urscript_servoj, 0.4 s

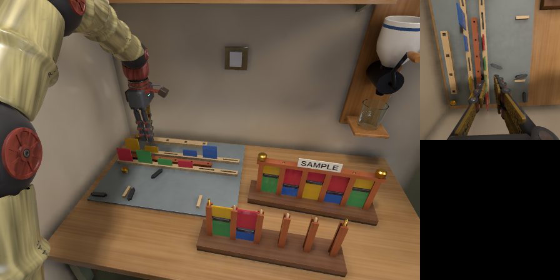R joints -41 27 24 72 0 58 -79, 543 444 993, 0 0 -100, -87 -50 0, 20. Torso joints 217. Base. Camera 119 -228 1490, 61 55 -57, 66 -75 -2
servoj([-0.7144, 0.4652, 0.4144, 1.2491, -0.0034, 1.0101, -1.3788])
rq_move(216)
set_torso([0.217])
set_base([0.000, 0.000, 0.0000])

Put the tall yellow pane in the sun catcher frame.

servoj([-0.8208, 0.7384, 0.2971, 0.9561, 0.0028, 1.1364, -1.2755])
set_base([0.000, 0.000, -0.0001])
